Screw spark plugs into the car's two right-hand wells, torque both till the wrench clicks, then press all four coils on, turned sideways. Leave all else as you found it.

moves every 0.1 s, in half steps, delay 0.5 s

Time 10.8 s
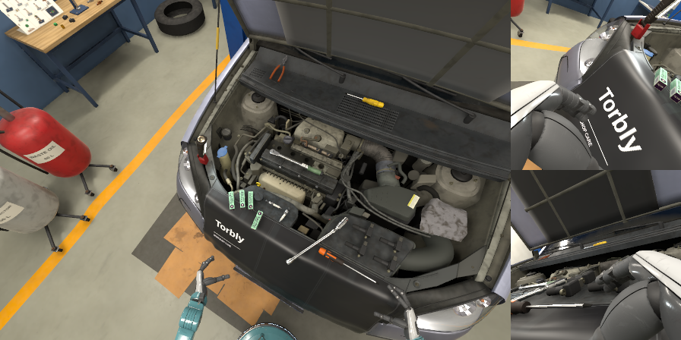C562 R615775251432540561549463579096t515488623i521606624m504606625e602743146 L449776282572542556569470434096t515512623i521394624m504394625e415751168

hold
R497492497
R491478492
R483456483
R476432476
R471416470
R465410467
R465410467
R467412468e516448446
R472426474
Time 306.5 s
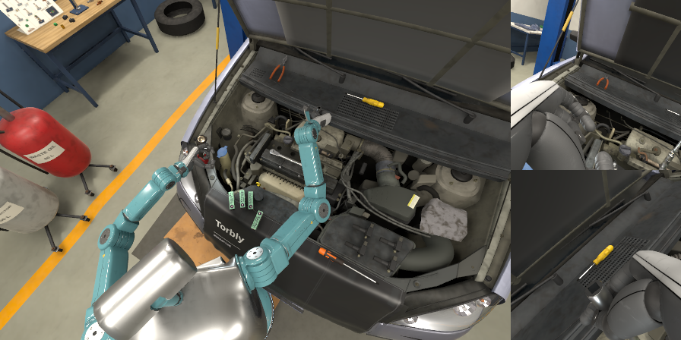C562 R559704434482538591597520511000t508552619i519541620m506545562e548720327 L451710382588546514512506401017t518476607i517430608m507457574e365714300

R500508500
hold
hold
hold
hold
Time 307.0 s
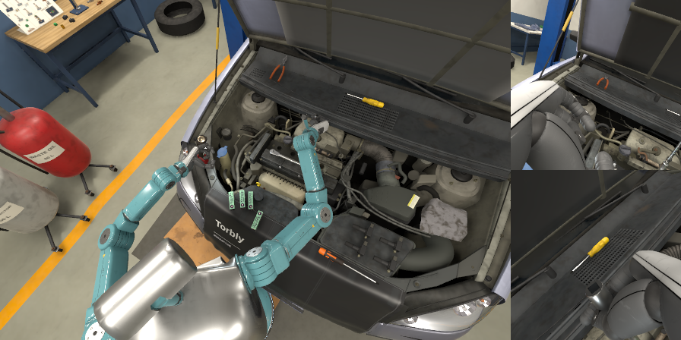C562 R558715434482538591597520511000t508552619i519541620m506545562e550725323 L451709382588546514512506401017t518476607i517430608m507457574e365714300

hold
hold
hold
hold
hold
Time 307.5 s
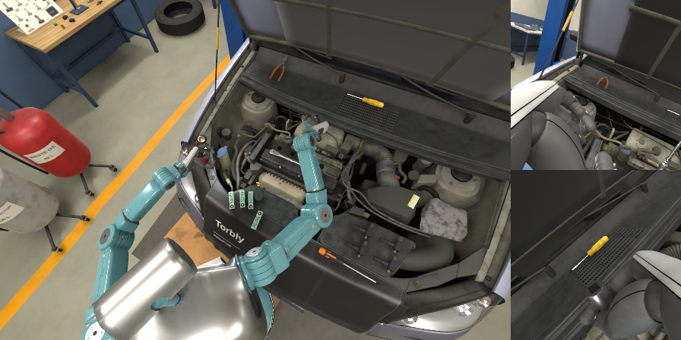C562 R558715434482538591597520511000t508552619i519541620m506545562e550725323 L451709382588546514512506401017t518476607i517430608m507457574e365714300

hold
hold
hold
hold
hold
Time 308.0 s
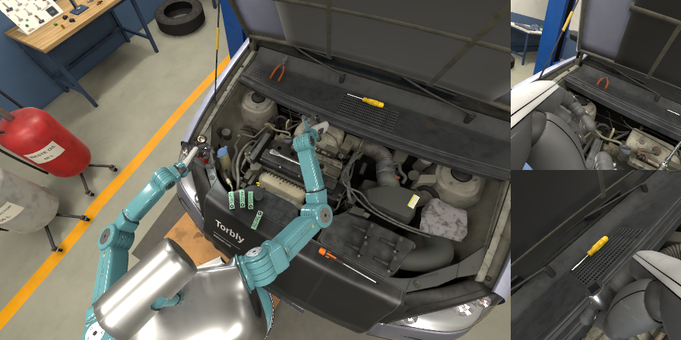C562 R558715434482538591597520511000t508552619i519541620m506545562e550725323 L451709382588546514512506401017t518476607i517430608m507457574e365714300

hold
hold
hold
hold
hold
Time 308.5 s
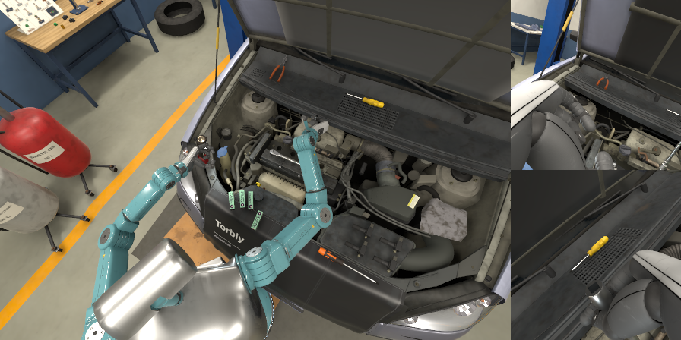C562 R558715434482538591597520511000t508552619i519541620m506545562e550725323 L451709382588546514512506401017t518476607i517430608m507457574e365714300

hold
hold
hold
hold
hold
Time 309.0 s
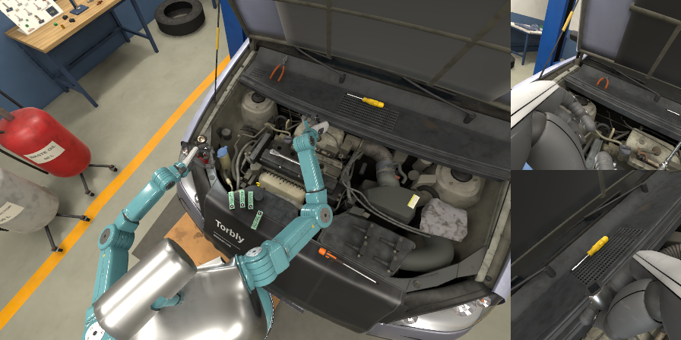C562 R558715434482538591597520511000t508552619i519541620m506545562e550725323 L451709382588546514512506401017t518476607i517430608m507457574e365714300

hold
hold
hold
hold
R499502496
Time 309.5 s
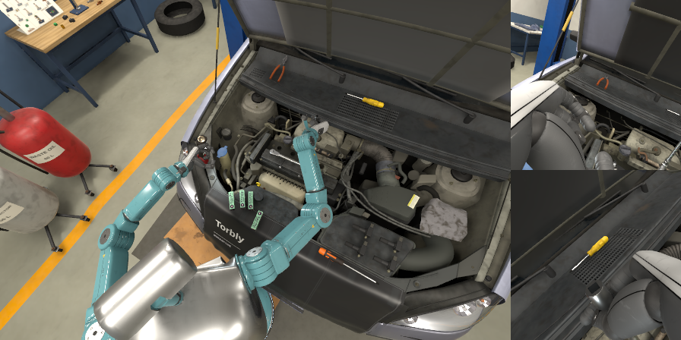C562 R559715434482538591597520511000t508552619i519541620m506545562e550725323 L451709382588546514512506401017t518476607i517430608m507457574e365714300

R498506494
R498508494
R499506496
hold
R499500498
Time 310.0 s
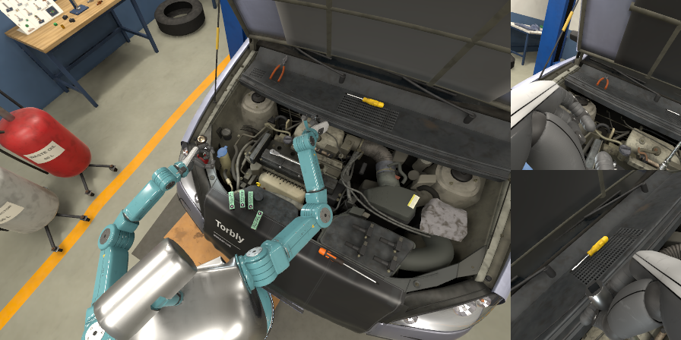C562 R558715434482538591597520511000t508552619i519541620m506545562e550725323 L451709382588546514512506401017t518476607i517430608m507457574e365714300

hold
hold
hold
hold
hold
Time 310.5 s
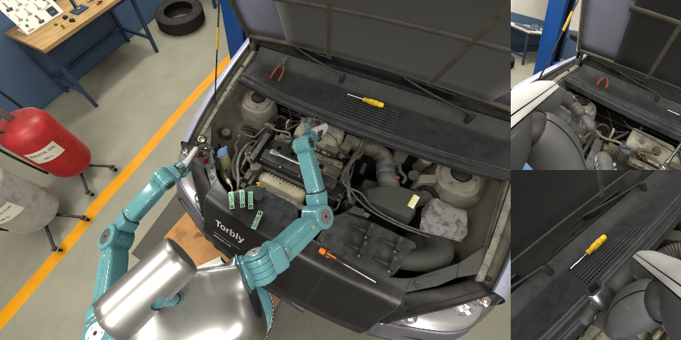C562 R558717433482538591598520511000t508552619i519541620m506545562e551726322 L451709382588546514512506401017t518476607i517430608m507457574e365714300

hold
hold
R502500499
R502504499
R499508498
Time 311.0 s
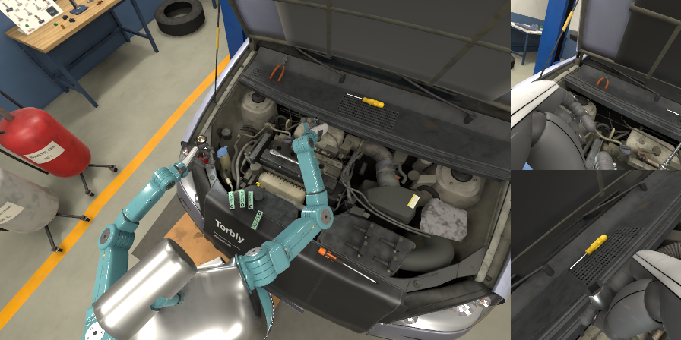C562 R558717433482538591597520511000t508552619i519541620m506545562e551726322 L451709382588546514512506401017t518476607i517430608m507457574e365714300

R499510498
R499510498
R500510500
R500510500
R500510500
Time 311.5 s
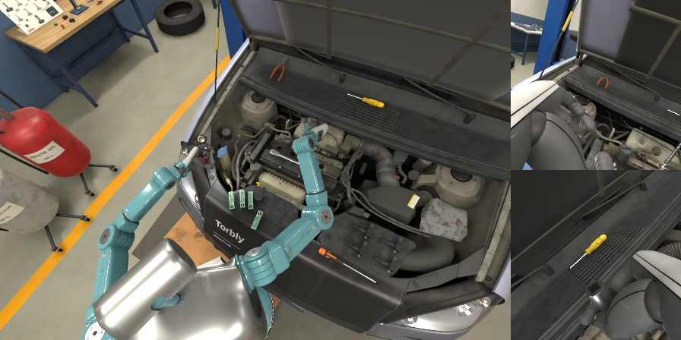C562 R558718433482538591597520511000t508552619i519541620m506545562e551727322 L451709382588546514512506401017t518476607i517430608m507457574e365714300

R499510498
R500510497
R500508497
R500508500
R500510500
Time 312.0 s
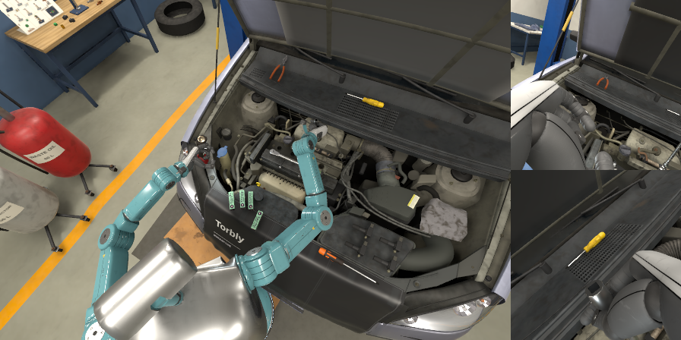C562 R558721433482538591597520511000t508552619i519541620m506545562e551728321 L451709382588546514512506401017t518476607i517430608m507457574e365714300

R499510498
R499508498
R500498500
hold
hold
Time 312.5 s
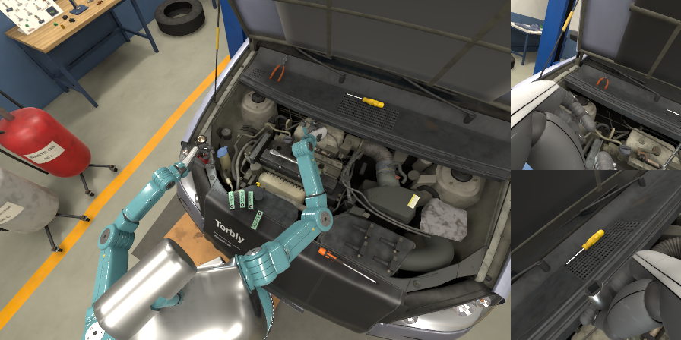C562 R558724433482538591597520511000t508552619i519541620m506545562e551729320 L451709382588546514512506401017t518476607i517430608m507457574e365714300

hold
hold
hold
hold
hold
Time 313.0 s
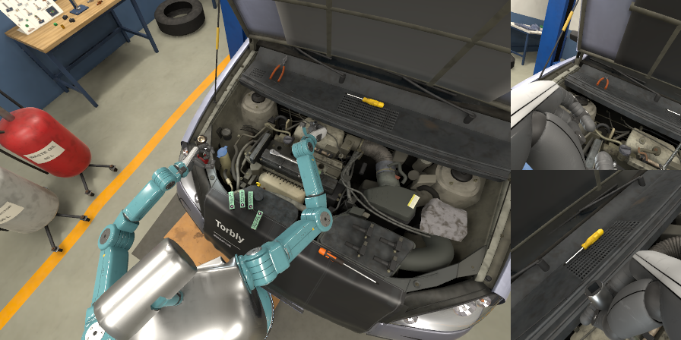C562 R558724433482539591597520511000t508552619i519541620m506545562e551730320 L451710382588546514512506401017t518476607i517430608m507457574e365714300

hold
hold
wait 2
R500496503
R498494507
hold
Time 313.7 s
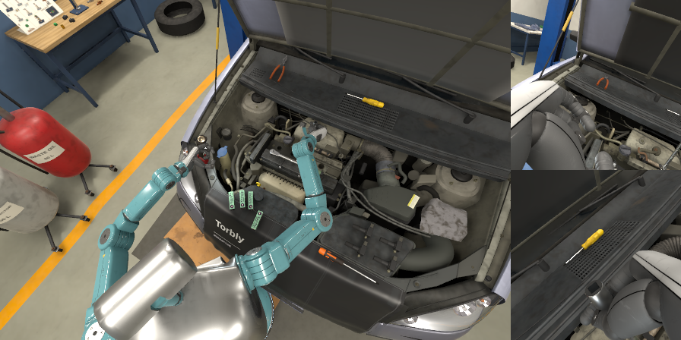C562 R558724433482539591597520511000t508552619i519541620m506545562e551730320 L451709382588546514512506401017t518476607i517430608m507457574e365714300

hold
hold
hold
hold
hold
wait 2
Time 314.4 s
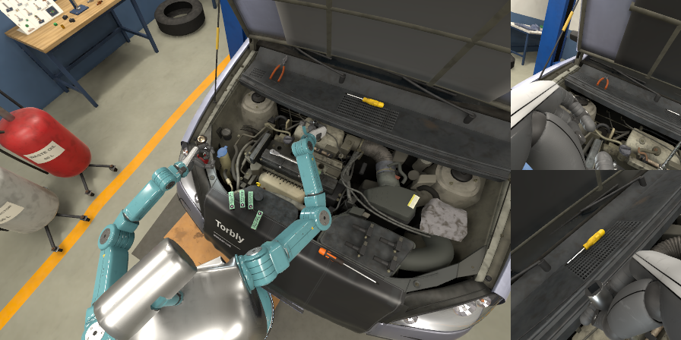C562 R558724434482538591597520511000t508552619i519541620m506545562e550730321 L451709382588546514512506401017t518476607i517430608m507457574e365714300

hold
hold
hold
hold
hold
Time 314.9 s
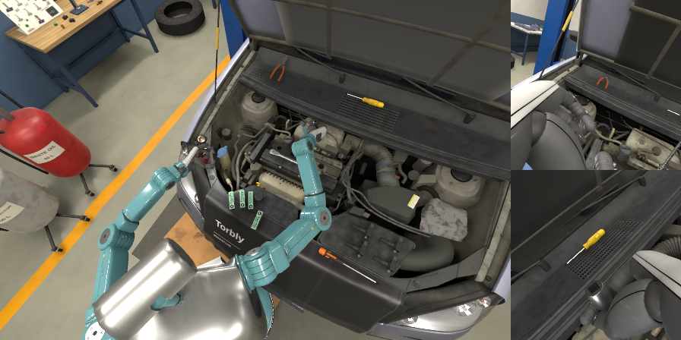C562 R558724434482538591597520511000t508552619i519541620m506545562e550730321 L451709382588546514512506401017t518476607i517430608m507457574e365714300

hold
hold
hold
hold
hold
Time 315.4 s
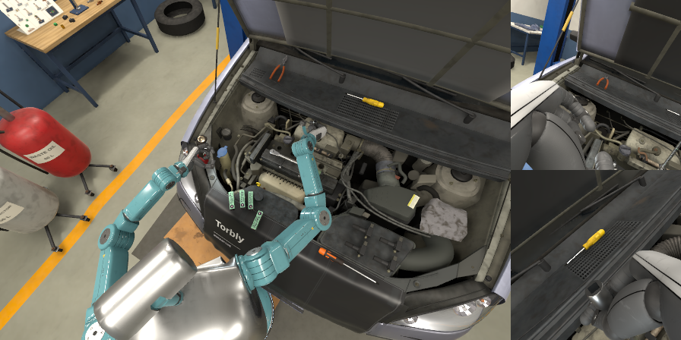C562 R558724434482538591597520511000t508552619i519541620m506545562e550730321 L451709382588546514512506401017t518476607i517430608m507457574e365714300

hold
hold
R502500499
hold
hold
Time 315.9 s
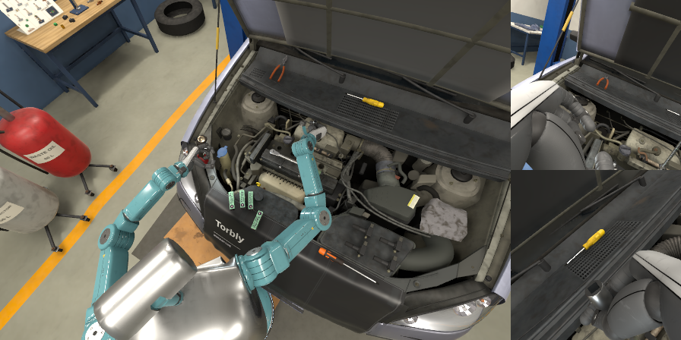C562 R558724434482538591597520511000t508552619i519541620m506545562e550730321 L451709382588546514512506401017t518476607i517430608m507457574e365714300

hold
hold
hold
R502500499
R502504499
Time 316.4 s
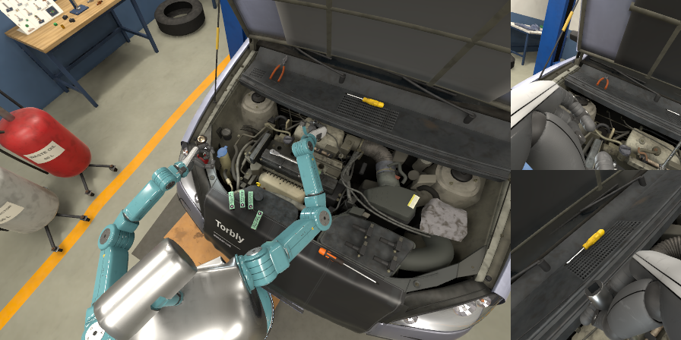C562 R558724434482538591597520511000t508552619i519541620m506545562e550730321 L451709382588546514512506401017t518476607i517430608m507457574e365714300

R500508500
R499512498
R500498500
hold
hold
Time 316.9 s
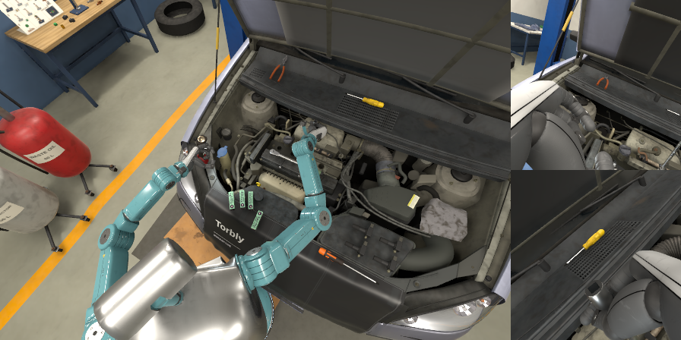C562 R558724434482538591597520511000t508552619i519541620m506545562e550730321 L451709382588546514512506401017t518476607i517430608m507457574e365714300

hold
hold
hold
hold
R499498498
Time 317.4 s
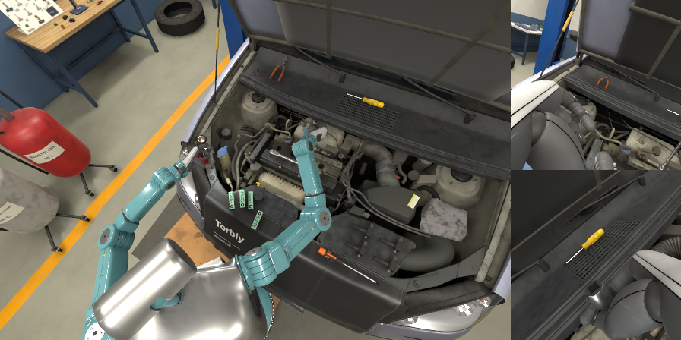C562 R558724434482539591598520511000t508552619i519541620m506545562e550730321 L451710382588546514512506401017t518476607i517430608m507457574e365714300

hold
hold
hold
hold
R500498497
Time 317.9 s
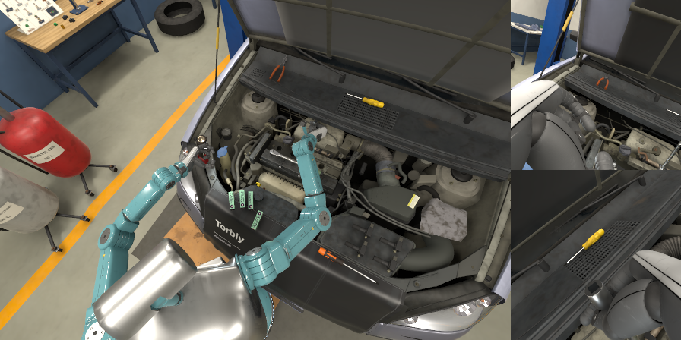C562 R558724434482539591597520511000t508552619i519541620m506545562e550730321 L451709382588546514512506401017t518476607i517430608m507457574e365714300

R502496496
hold
hold
hold
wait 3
R498498501
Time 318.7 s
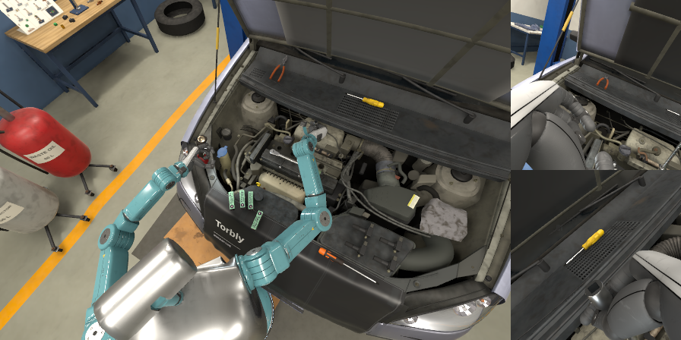C562 R558724433482538591597520511000t508552619i519541620m506545562e550730320 L451709382588546514512506401017t518476607i517430608m507457574e365714300

hold
hold
R499500498
R499502498
R499504498
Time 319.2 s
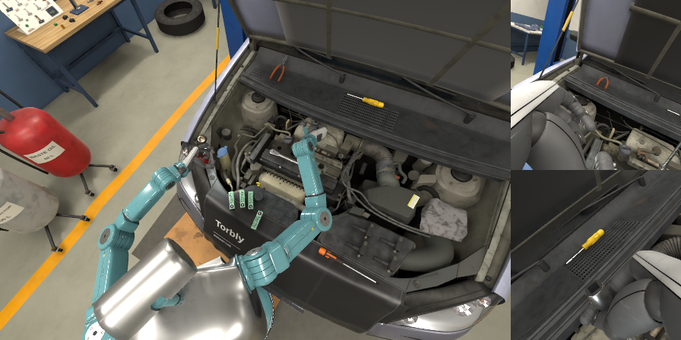C562 R559724433482538591597520511000t508552619i519541620m506545562e550730320 L451709382588546514512506401017t518476607i517430608m507457574e365714300

R500506500
R500508500
R500498500
hold
hold
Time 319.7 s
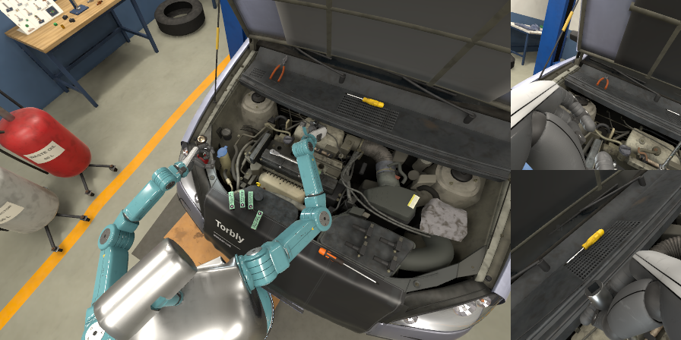C562 R558724433482538591598519511000t508552619i519541620m506545562e550730321 L451709382588546514512506401017t518476607i517430608m507457574e365714300

hold
hold
hold
hold
R500496500
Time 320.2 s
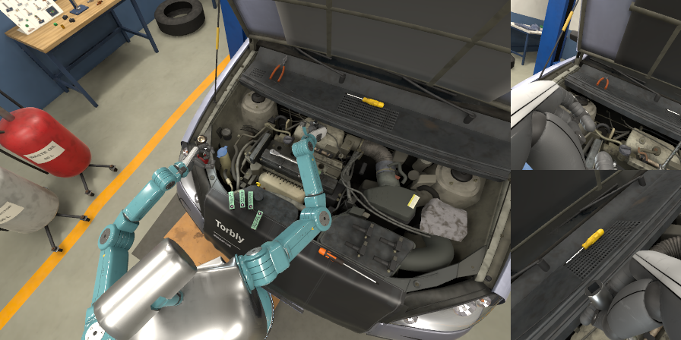C562 R558725433482539591598519511000t508552619i519541620m506545562e550730321 L451709382588546514512506401017t518476607i517430608m507457574e365714300

hold
hold
hold
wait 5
R499498498
R497498497
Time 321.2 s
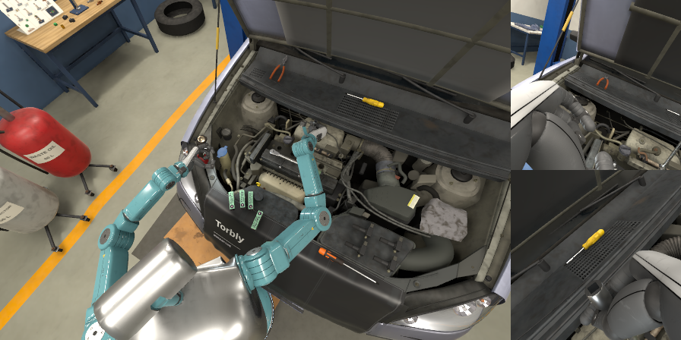C562 R558724434482538591597520511000t508552619i519541620m506545562e550730321 L451709382588546514512506401017t518476607i517430608m507457574e365714300

hold
hold
R499500498
R499502498
R500504500
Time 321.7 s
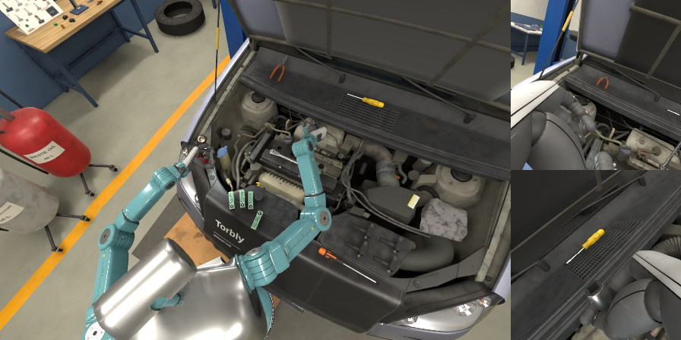C562 R558724434482538591597520511000t508552619i519541620m506545562e550730321 L451709382588546514512506401017t518476607i517430608m507457574e365714300

R500506500
R500510500
R500498500
hold
hold
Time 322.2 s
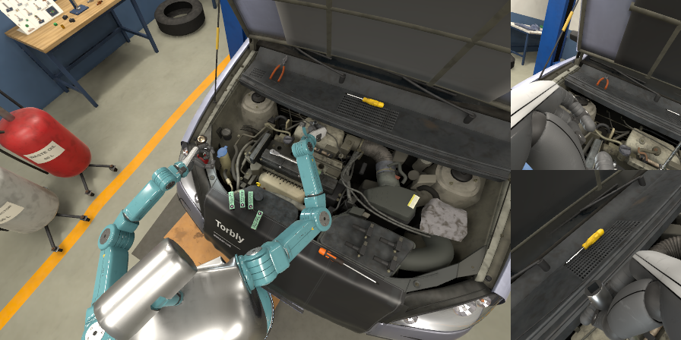C562 R558725433482538591598520511000t508552619i519541620m506545562e550730321 L451709382588546514512506401017t518476607i517430608m507457574e365714300

hold
hold
hold
hold
R499496498
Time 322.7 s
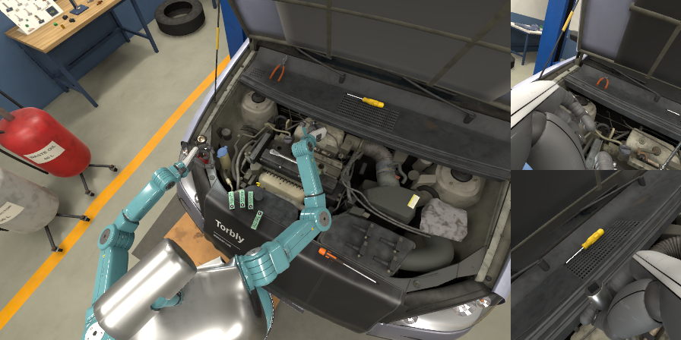C562 R558725433482539590598519511000t508552619i519541620m506545562e550730321 L451710382588546514512506401017t518476607i517430608m507457574e365714300

hold
hold
R502496499
hold
hold
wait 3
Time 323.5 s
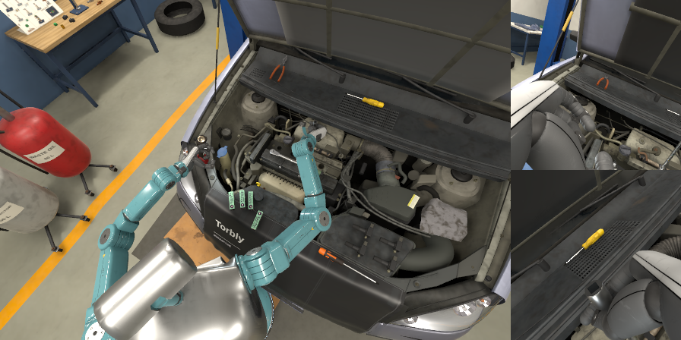C562 R558724433482539591597520511000t508552619i519541620m506545562e550730321 L451709382588546514512506401017t518476607i517430608m507457574e365714300

R500498500
R501498502
hold
hold
R500500500
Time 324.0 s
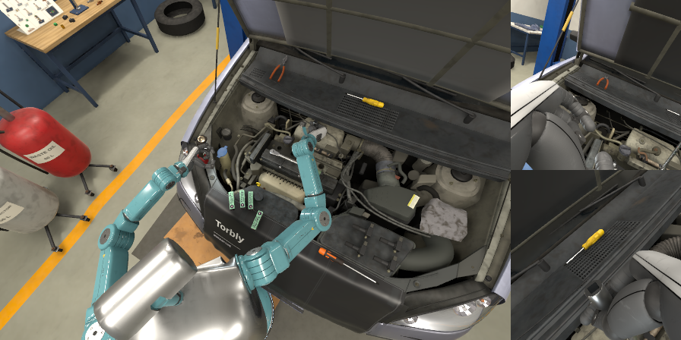C562 R558724433482538591597520511000t508552619i519541620m506545562e550730321 L451709382588546514512506401017t518476607i517430608m507457574e365714300

R500502500
R500504500
R500506500
R500508500
R500498500
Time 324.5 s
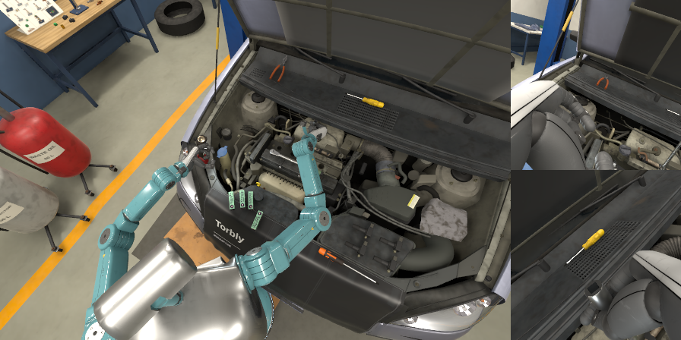C562 R558724433482538591597519511000t508552619i519541620m506545562e550730321 L451709382588546514512506401017t518476607i517430608m507457574e365714300

hold
hold
hold
hold
hold
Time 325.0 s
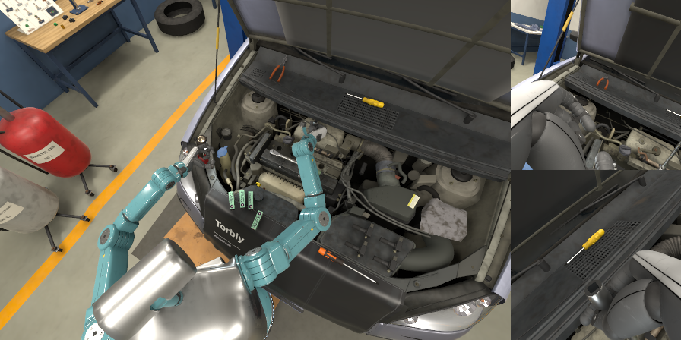C562 R558725433482538591598519511000t508552619i519541620m506545562e549730321 L451709381588546514512507401017t518476607i517430608m507457574e365714300

R504500489
R506500476
R509502468
R509504465
R508504467
R508504469
R506504479
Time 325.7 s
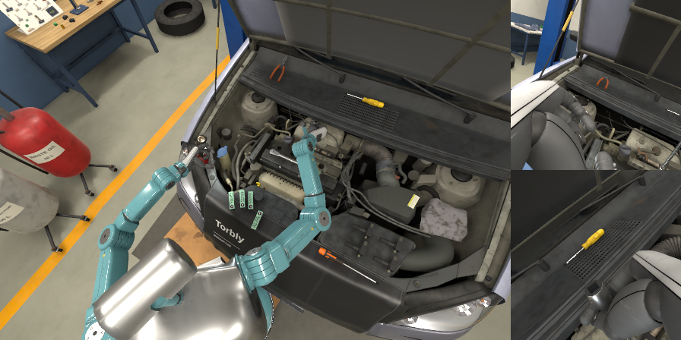C562 R559725433482538591597520511000t508552619i519541620m506545562e550730320 L451709382588546514512506401017t518476607i517430608m507457574e365714300

R504504486
hold
hold
hold
R500500500
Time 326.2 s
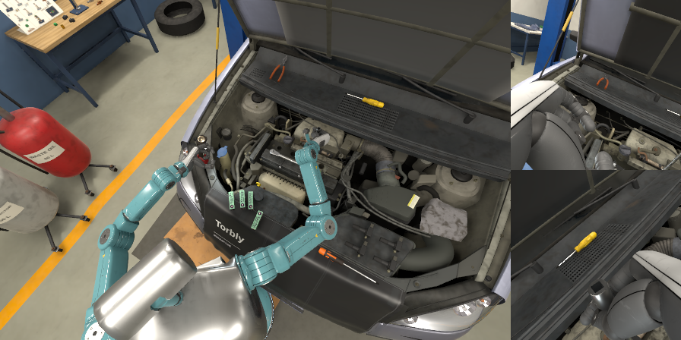C562 R561725424482538591598519511000t508552619i519541620m506545562e555732313 L451709382588546514512507401017t518476607i517430608m507457574e365714300

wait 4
R501502502e504494499
R501504502
R500508500
hold
R501500502
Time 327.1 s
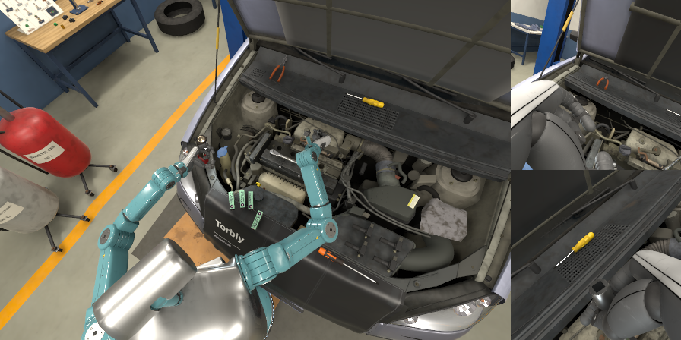C562 R561725423482539591597519511000t508551619i519541620m506545562e555733311 L451709382588546514512507401017t518476607i517430608m507457574e365714300

hold
hold
hold
hold
hold
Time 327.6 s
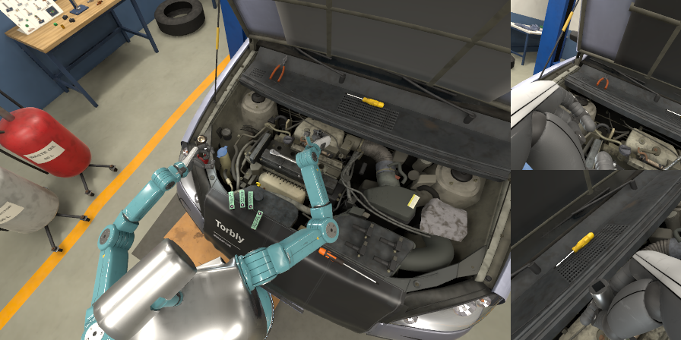C562 R561726422482538591598519511000t508551619i519541620m506545562e556733311 L451709381588546514512507401017t518476607i517430608m507457574e365714300

R495498510
R493496522
R491496535
R489496545
R487500549
R487502549
R487504549
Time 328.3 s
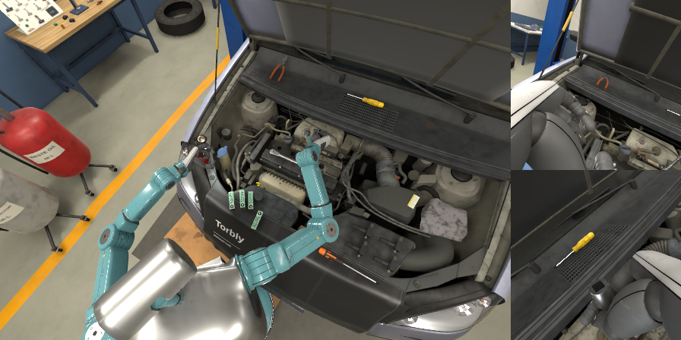C562 R561725423482539591597519511000t508551619i519541620m506545562e555732312 L451709381588546514512507401017t518476607i517430608m507457574e365714300

R487506549
R490508540
R491508529
R495508515
hold
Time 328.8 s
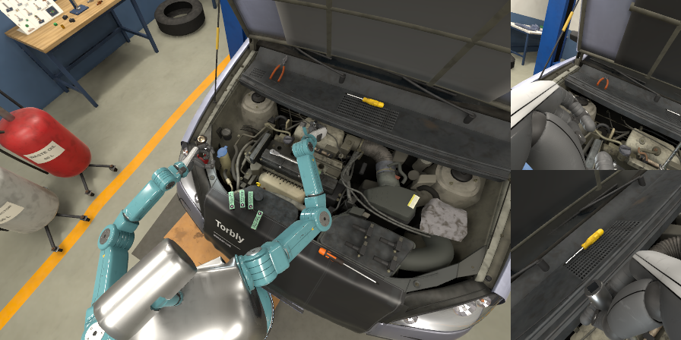C562 R558725434482539590598519511000t508551619i519541620m506545562e549730322 L451709382588546514512507401017t518476607i517430608m507457574e365714300

R501506502
hold
hold
hold
R503504492
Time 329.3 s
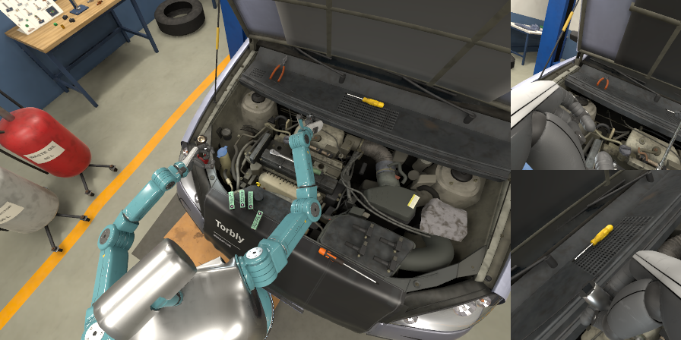C562 R555725443482539590598519511000t508551619i519541620m506545561e541729330 L451709381588546514512507401017t518476607i517430608m507457574e365714300

R507502481
R511500467
R514500456
R515502450
R515502450
R513504451
R513504451
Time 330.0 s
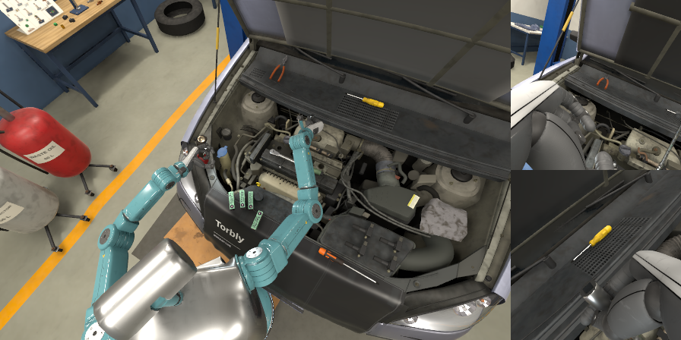C562 R556725441483539590598519510000t508551619i519541620m506545562e543729328 L451709382588546514512507401017t518476607i517430608m507457574e365714300

R514504453
R513504457t506501500i499504502
R509504465
R508504472
R506506476
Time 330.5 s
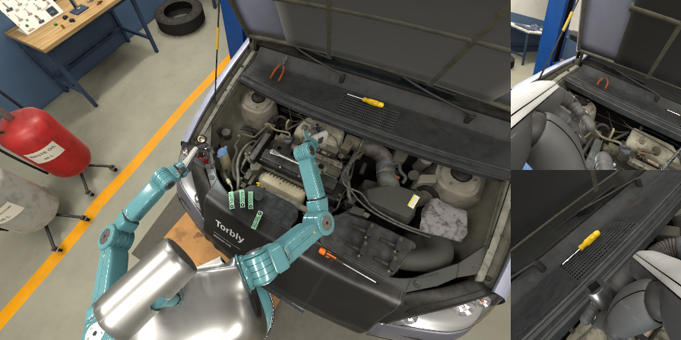C562 R560725428482538591598519511000t508551619i519541620m506545562e552731317 L451709382588546514512507401017t518476607i517430608m507457574e365714300

R506504479
R505506482
R504506483
R504504489
R500504494
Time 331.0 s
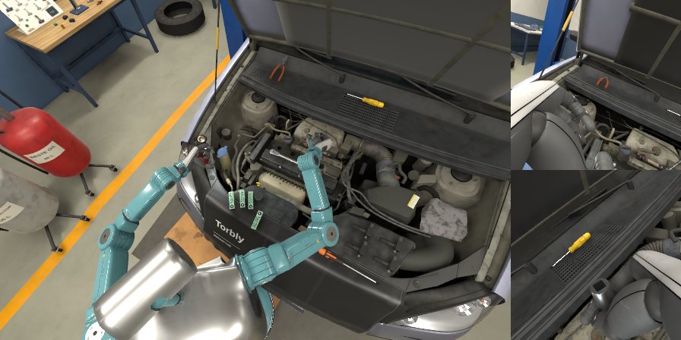C562 R562727419482539591597520511000t508551619i519541620m506545562e556735308 L451709382588546514512506401017t518476607i517430608m507457574e365714300

R500504497
R500506500
hold
hold
hold
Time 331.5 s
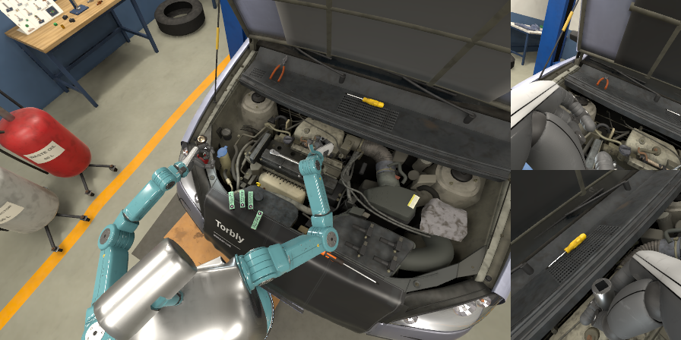C562 R564728415482538591597519511000t508551619i519541620m506545562e556739304 L451709382588546514512506401017t518476607i517430608m507457574e365714300

hold
R496494511
R491490526
R487488540
R487488546
R487488546
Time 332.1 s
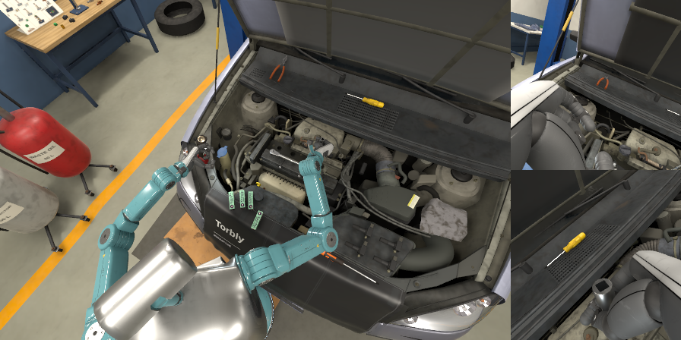C562 R564729415482538591597520511000t508551619i519541620m506545562e556739304 L451709382588546514512506401017t518476607i517430608m507457574e365714300

R489490545e489474539
R489492542
R489496536
R491496526
R495498515
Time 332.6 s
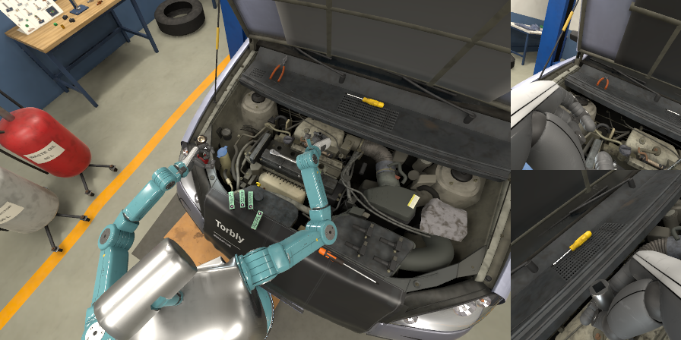C562 R561728422482539591597520511000t508551619i519541620m506545562e554735311 L451709382588546514512506401017t518476607i517430608m507457574e365714300

hold
R498498501
hold
hold
hold
